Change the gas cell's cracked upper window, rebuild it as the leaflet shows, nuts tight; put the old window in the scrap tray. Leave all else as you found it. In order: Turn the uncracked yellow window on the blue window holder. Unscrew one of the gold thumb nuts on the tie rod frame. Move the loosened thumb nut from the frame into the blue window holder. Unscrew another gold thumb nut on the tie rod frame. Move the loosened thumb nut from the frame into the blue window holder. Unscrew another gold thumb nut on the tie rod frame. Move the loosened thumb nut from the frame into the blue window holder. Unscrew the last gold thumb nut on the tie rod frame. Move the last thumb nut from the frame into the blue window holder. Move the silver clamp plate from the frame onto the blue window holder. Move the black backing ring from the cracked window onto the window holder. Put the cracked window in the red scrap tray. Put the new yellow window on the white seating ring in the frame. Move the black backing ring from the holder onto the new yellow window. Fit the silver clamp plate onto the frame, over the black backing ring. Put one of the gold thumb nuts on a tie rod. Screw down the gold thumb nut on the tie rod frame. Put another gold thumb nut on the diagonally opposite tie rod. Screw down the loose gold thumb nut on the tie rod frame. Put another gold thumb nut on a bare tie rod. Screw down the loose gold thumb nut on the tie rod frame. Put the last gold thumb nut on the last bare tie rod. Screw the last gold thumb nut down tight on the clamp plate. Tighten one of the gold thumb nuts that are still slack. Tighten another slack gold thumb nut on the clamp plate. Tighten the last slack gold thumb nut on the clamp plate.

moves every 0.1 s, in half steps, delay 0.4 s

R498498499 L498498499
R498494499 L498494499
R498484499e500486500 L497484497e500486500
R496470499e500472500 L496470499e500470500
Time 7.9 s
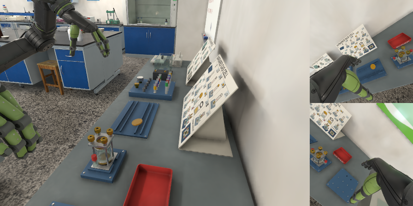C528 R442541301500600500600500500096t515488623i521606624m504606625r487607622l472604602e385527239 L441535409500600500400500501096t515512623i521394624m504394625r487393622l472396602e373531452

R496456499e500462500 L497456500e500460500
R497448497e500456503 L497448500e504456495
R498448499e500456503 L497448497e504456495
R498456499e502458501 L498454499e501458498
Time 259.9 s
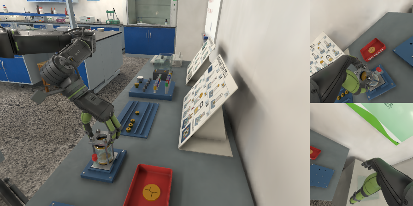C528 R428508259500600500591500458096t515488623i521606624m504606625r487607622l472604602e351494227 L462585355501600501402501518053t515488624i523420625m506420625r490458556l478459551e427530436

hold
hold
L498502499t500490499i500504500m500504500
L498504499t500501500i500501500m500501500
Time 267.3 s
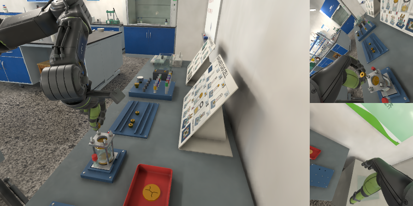C528 R428508259500600500591500458096t515488623i521606624m504606625r487607622l472604602e351494227 L458577360489599510495509401011t516465624i523440625m507439625r490457556l478458551e438503395

hold
Lt500483494
hold
L499498502
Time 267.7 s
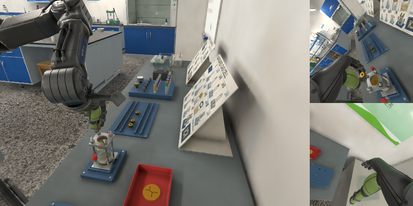C528 R428508259500600500591500458096t515488623i521606624m504606625r487607622l472604602e351494227 L457579360489599510495509401011t516465624i523440625m507439625r490457556l478458551e439504395

L499500502
L497504503
L497506503
L499504502500504500500
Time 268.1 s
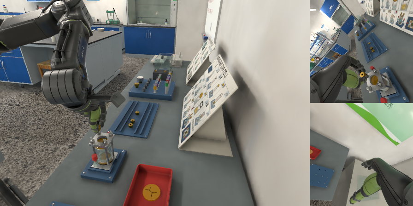C528 R428508259500600500591500458096t515488623i521606624m504606625r487607622l472604602e351494227 L458579360489599510495509401011t516465624i523440625m507439625r490457556l478458551e439504395

L496502502500528500500
L496500502500556500500
L496500502500586500500e492478525
L495502503500606500500
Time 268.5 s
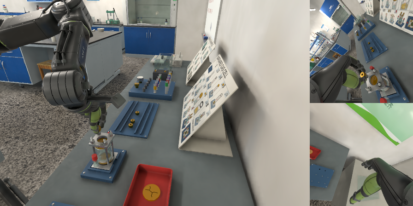C528 R428508259500600500591500458096t515488623i521606624m504606625r487607622l472604602e351494227 L458580360489599510495509401011t515465624i523440625m507439625r490457556l478458551e439505395

L495502503500616500500e485478563
L495502503499618502500e483510596
L495502503499618502500e477552631
L496502505499616502500e460564648
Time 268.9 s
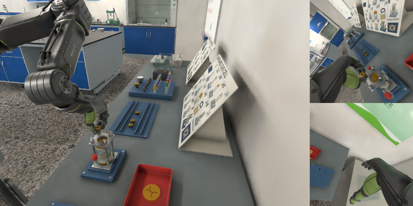C528 R428508259500600500591500458096t515488623i521606624m504606625r487607622l472604602e351494227 L457580360495599513448509415011t515465624i523440625m507439625r490457556l478458551e437501401

L498500506498612499500
L498500506498608499500
L499502504498596499500
L499502504498580499500e444524565
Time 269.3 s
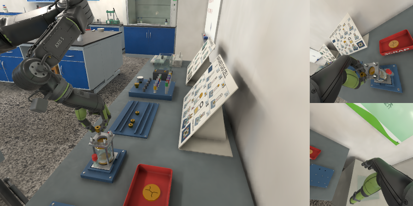C528 R428508259500600500591500458096t515488623i521606624m504606625r487607622l472604602e351494227 L457580361505599513403508475011t515465624i523440625m507439625r490457556l478458551e433504419

L499502504499574502500
L500502503499568502500
L500500503497562500500
L500500503497558500500e490520512
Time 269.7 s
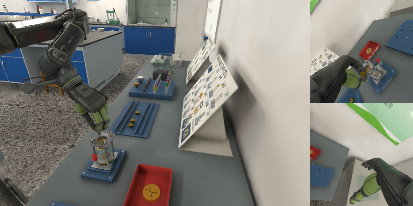C528 R428508259500600500591500458096t515488623i521606624m504606625r487607622l472604602e351494227 L457581361513599505419508558011t515465624i523440625m507440625r490457556l478458551e416514447

L502502501499556502500
L502502501500558500500e511518494
L502500501500562500500
L502502501499564502500e524516481
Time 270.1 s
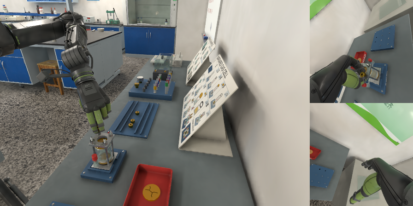C528 R428508259500600500591500458096t515488623i521606624m504606625r487607622l472604602e351494227 L457580361513599498456508590011t516465624i523440625m507440625r490457556l478458551e412518452

L501500498499566502500
L500500500499580502500
L501500498499596502500
L503500497499608502500e569498411
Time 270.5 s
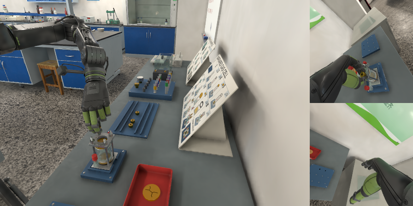C528 R428508259500600500591500458096t515488623i521606624m504606625r487607622l472604602e351494227 L457580362511599492499508600011t516465624i523440625m507440625r490457556l478458551e415521450

L503500497500614500500
L501500496500616500500e564494383
L501500496502616501500t499484494
L500500494502606501500
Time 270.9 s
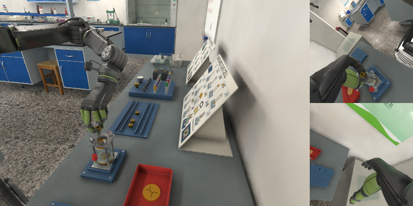C528 R428508259500600500591500458096t515488623i521606624m504606625r487607622l472604602e351494227 L458580362504599487559509580011t516465624i523440625m507440625r490457556l478458551e427521437

L498500496502586501500t499485495i499508498e524498420
L497500497502554501500t499492498i500504499m500504498
L497500497502526501500t500501500i500499500m500499500
Lt500502500i500497500m500498500
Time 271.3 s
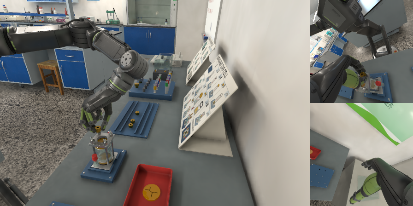C528 R428508259500600500591500458096t515488623i521606624m504606625r487607622l472604602e351494227 L458580361493599488599508507011t516465624i523440625m507440625r490457556l478458551e438521415

L496500499500502500500t500504500i499496500m500496500
Lt499507500i500494500m500494500r500502502l500501502
L497498500i500496500r500501503l500501503
Li500498500m500498500r500502506l501503504
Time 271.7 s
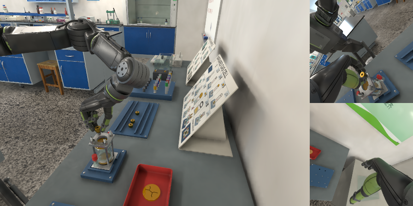C528 R428508259500600500591500458096t515488623i521606624m504606625r487607622l472604602e351494227 L458580361488599491596509473013t516467624i524439625m507438625r490457556l478458551e439520408

L497494500500486500500t500501500r500500504l501501505
L496492502500462500500r500500504
L496492505500434500500r500500502l500500503e487502552
L496492505500408500500r500500502e473498580
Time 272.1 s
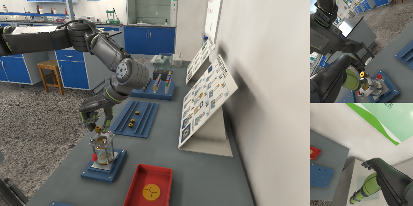C528 R428508259500600500591500458096t515488623i521606624m504606625r487607622l472604602e351494227 L458581361488599491596509473025t515473625i524433625m507433625r490458559l478460553e439520408

L496492505500394500500l500500502e460494595
L495494503500388500500r500501501e451500603
L493494502500388500500r500501501
L496492499498388499500r500501501
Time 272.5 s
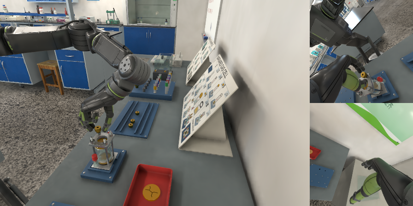C528 R428508259500600500591500458096t515488623i521606624m504606625r487607622l472604602e350493226 L458580361492599488599509509026t515474624i523433625m507433625r490458563l478461558e436520420

L494502500498398499500r500501501
L496496499498412499500
L494496498498420499500
L495496496498426499500
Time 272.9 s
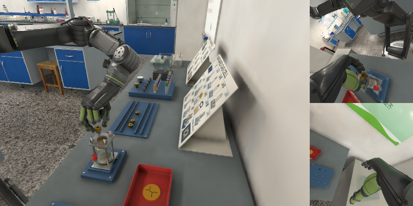C528 R428508259500600500591500458096t515488623i521606624m504606625r487607622l472604602e350493226 L458579362503599488560508580026t515474624i523433625m507433625r490459565l478461559e423520441

L495496496500434500500
L494496498500438500500
L496498499500438500500
L497498497500436500500
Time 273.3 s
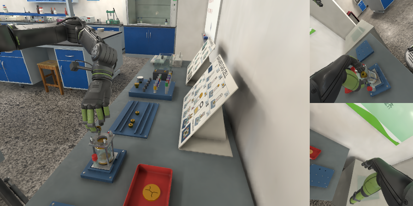C528 R428508259500600500591500458096t515488623i521606624m504606625r487607622l472604602e351493226 L457579362510599492499508600026t515474624i523433625m507433625r490460566l478461559e413521451

L498496496501434498500
L498496496500434497500
L498496496498426499500
L500496497500414500500
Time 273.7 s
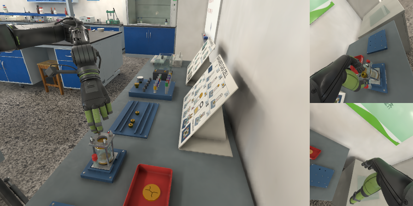C528 R428508259500600500591500458096t515488623i521606624m504606625r487607622l472604602e351493226 L457579362512599497458508591026t515474624i523433625m507433625r490460566l478461559e411522453

L500498497501404498500e574484411
L501498496501396498500
L501496496503390500500
L498496496502388501500e562484371
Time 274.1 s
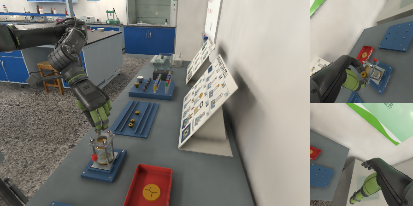C528 R428508259500600500591500458096t515488623i521606624m504606625r487607622l472604602e351493226 L457579362512599505415508551026t515474624i523433625m507433625r490460566l478461559e420521445

L497500497503388503500e543456376
L500500500504390501500e525432382
L502498501504388501500e511432393
L502498501503386500500e503450410
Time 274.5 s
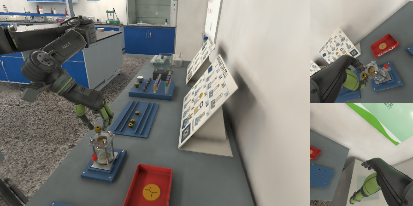C528 R428508259500600500591500458096t515488623i521606624m504606625r487607622l472604602e351494227 L458579361507599511401508486026t515474624i523433625m507433625r490460566l478461559e432519428

L499502502500400500500t500495500i500504500m500505500e503482439
L499500502500432500500
L500500503500466500500t500495500i500505500m500505500e500498484
L500500503499488502500t500495500i500505500m500505500
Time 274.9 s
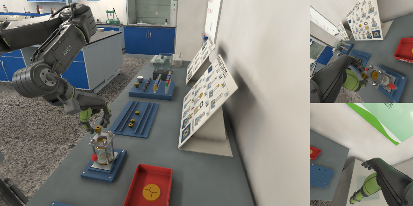C528 R428508259500600500591500458096t515488623i521606624m504606625r487607622l472604602e351494227 L458579361494599513453509412026t515474624i523433625m507433625r490460566l478461559e439506400

Lt500500499i500505500m500505500
L497498500500500500500i500505500m500501500
Lt500493498i500501499m499503498
Lt501486497i499503498m499505497r500499498l501500498
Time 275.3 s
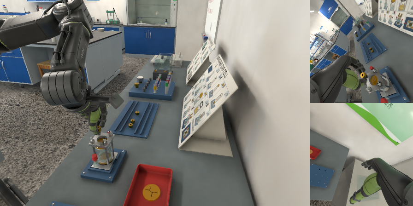C528 R428508259500600500591500458096t515488623i521606624m504606625r487607622l472604602e351494227 L458580361490599509495509401016t515469625i523438625m507438625r490460566l478461559e439505396

Lt501484496i499504498m499506497r500500497
L499498502500502500500t501487497r500500497l501500497
L497498503500522500500r500500497
L496498502500550500500i499505498m500507497r500500497l501500498
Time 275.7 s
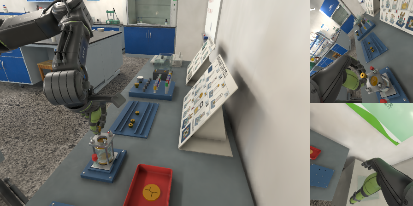C528 R428508259500600500591500458096t515488623i521606624m504606625r487607622l472604602e351494227 L458580361489599509495509400014t515469624i524441626m507440626r490460566l478461559e439505396

L496498502500580500500t501488496r500500497l500500498e492476522
L496498502500602500500t500487496i499506498r500500497l500500498
L495498503500614500500t500485495i499507498m500507497l500500498
L495498503500616500500t500484494r500499497l500499498e484502589
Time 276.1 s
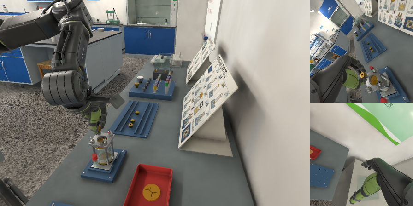C528 R428508259500600500591500458096t515488623i521606624m504606625r487607622l472604602e351494227 L458580361490599510483509402011t515467624i523440625m506440625r490460562l479461556e438504397

L495498503500616500500l500499498e479542619
L496498505497616500500e461562646
L498498506497612500500t499485495i499508497m500508496r499499499l500499499
L498498506498608499500
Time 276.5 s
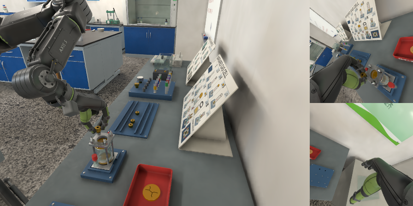C528 R428508259500600500591500458096t515488623i521606624m504606625r487607622l472604602e351494227 L457580361500599514419508442011t516466624i523440625m506441625r490460559l479460554e435500410

L499498504498596499500
L499498504498582499500r500498499l500499499
L499498504499574502500
L499498504499568502500
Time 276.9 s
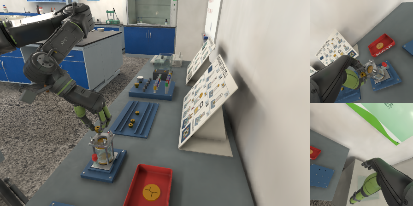C528 R428508259500600500591500458096t515488623i521606624m504606625r487607622l472604602e351494227 L457580361510599509403507524011t516466624i524440625m506440625r490459557l478459552e423511439

L502498504497562500500
L502498504497558500500
L500498503499556502500e499514504
L502498504499556502500
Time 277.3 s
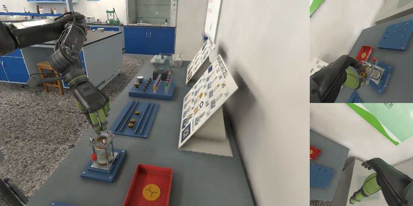C528 R428508259500600500591500458096t515488623i521606624m504606625r487607622l472604602e351494227 L457581361513599502435507576011t516466624i524440625m507440625r490457556l478458551e413517451

L503498503499560502500e518518489
L502498501499564502500
L502498501499566502500
L502498501500578503500
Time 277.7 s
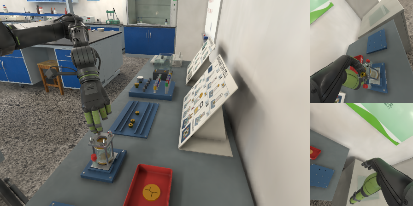C528 R428508259500600500591500458096t515488623i521606624m504606625r487607622l472604602e351494227 L457581362513599495475508596011t516466624i524440625m507440625r490457556l478458551e412519452

L503498500500594503500
L503498497500606503500t498486495m499508497e569496411
L503498497499612502500
L503496500500614503500
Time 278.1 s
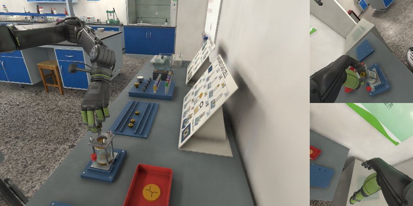C528 R428508259500600500591500458096t515488623i521606624m504606625r487607622l472604602e351494226 L457580362509599490524508597011t516466624i524440625m507440625r490457556l478458551e419521446

L501496498502616501500e555498384
L501496496502606501500
L501496496502586501500e526492414
L497498497502558501500t500493498i499504499m500505498
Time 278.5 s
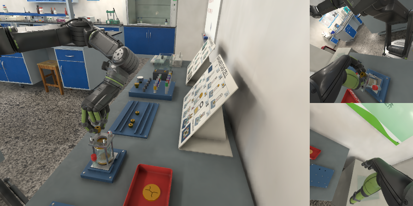C528 R428508259500600500591500458096t515488623i521606624m504606625r487607622l472604602e351494227 L458580362499599486587508549010t515465624i524440625m506440625r490457556l478458551e433522426

L497496500500528500500t500501500i500501500m500501500
L497496500500508500500t500502500i500498500m500498500
Lt499504500i500496500m500496500
Lt500504500i500495500m500495500
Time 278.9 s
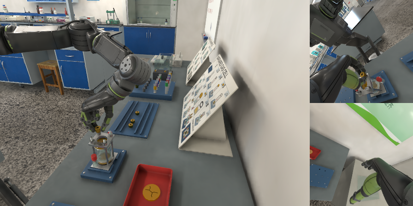C528 R428509259500600500591500458096t515488623i521606624m504606625r487607622l472604602e351494227 L458580361489599490598509480010t514465624i524440625m506440625r490457556l478458551e439520410

Lt500503500
Lt500502500m500497500r500501502l500501501
L496496502500488500500t500502500i500499500r500502506l501502505
L497494503500466500500i500499500r500502504l500502503
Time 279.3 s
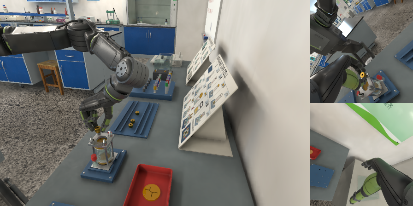C528 R428508259500600500591500458096t515488623i521606624m504606625r487607622l472604602e351494227 L458580361488599491596509473017t515469624i524437625m506437625r490457556l478458551e439520409

L497492503500438500500r500503504l501502505
L496492505500410500500r500502504l501501504e477496573
L493492505500394500500
L495494503500390500500
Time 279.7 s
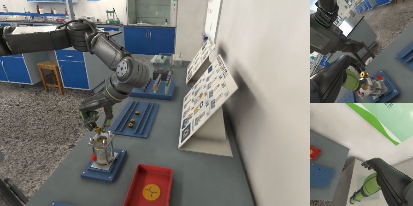C528 R428508259500600500591500458096t515488623i521606624m504606625r487607622l472604602e351494227 L458580361489599491598509480023t514472624i524434625m506433626r490459560l478460554e439520411

L494496500500388500500r500499502l500500502
L494496500498388499500e433498596
L493496499498396499500
L494496498498408499500
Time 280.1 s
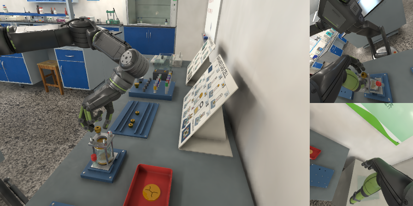C528 R428508259500600500591500458096t515488623i521606624m504606625r487607622l472604602e351494227 L458579362497599487588509546025t514473624i524434625m506433626r490461564l479461558e431521430

L494498498498416499500
L495498496498426499500
L495496496498434499500
L495496496500438500500
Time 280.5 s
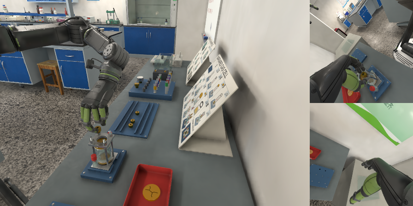C528 R428508259500600500591500458096t515488623i521606624m504606625r487607622l472604602e351494227 L458579362507599490528508596025t514473624i524434625m506433626r490460566l479461560e417521448

L494496498500438500500
L496498499500436500500
L497498497500434500500
L498496496501432498500
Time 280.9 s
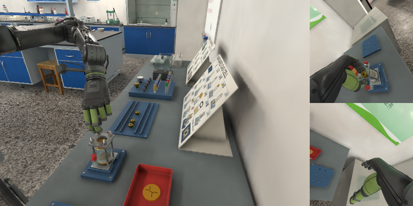C528 R428508259500600500591500458096t515488623i521606624m504606625r487607622l472604602e351494227 L458579362512599494480508598025t514473624i524434625m506433626r490460566l479461560e412522452

L501496496500426497500
L501498496500414497500e561480436
L498498496500406500500
L498496496500396500500
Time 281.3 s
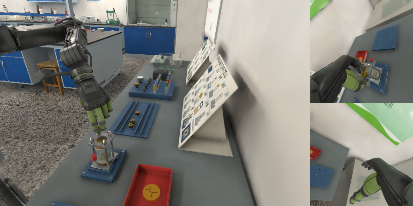C528 R428508259500600500591500458096t515488623i521606624m504606625r487607622l472604602e351494227 L457579362512599501433507574025t514473624i524434625m506433626r490460566l479461560e414521451

L500498497503390500500e576484373
L500498497504388501500e562478371
L500500497504388501500e543456373
L498500499504388501500e524434381
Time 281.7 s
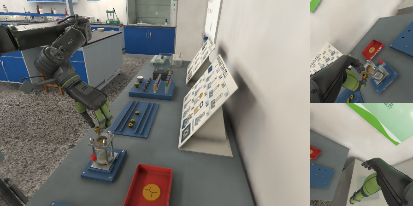C528 R428508259500600500591500458096t515488623i521606624m504606625r487607622l472604602e351494227 L457579362509599508402508517025t514473624i524434625m506433626r490460566l479461560e428518434

L500498500503386500500e512444394
L500500503502386501500e505470417
L500502503502402501500t501496500i500504500m501505499e503488442
L500502500500434500500
